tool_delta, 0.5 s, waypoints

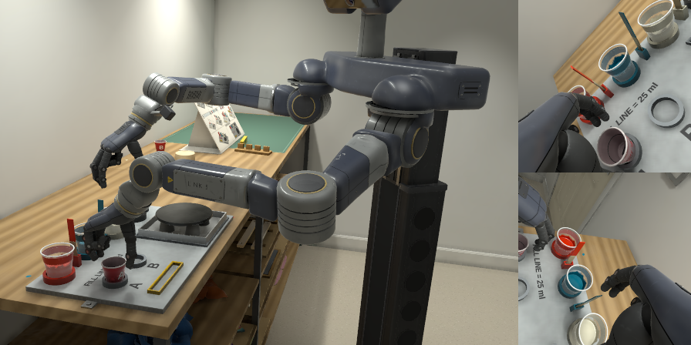R -318 366 1111, 0 100 0, -83 0 -56, 77, tips 15 1 124, 24 92 126, 6 92 125, -10 41 66, -21 40 60. L -283 468 903, -2 100 -2, 91 1 -42, 68, tips 15 -5 124, 24 -88 125, 7 -88 125, -10 -40 66, -22 -39 60. Base. Camera 538, 1 29 96, 100 -4 0

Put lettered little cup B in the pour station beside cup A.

R500500500500500500501t500500500i500500500m500500500r500500499l500500500 L471565430499501465500t501501500i500500500m500500500r500500500l500500500 B500500500
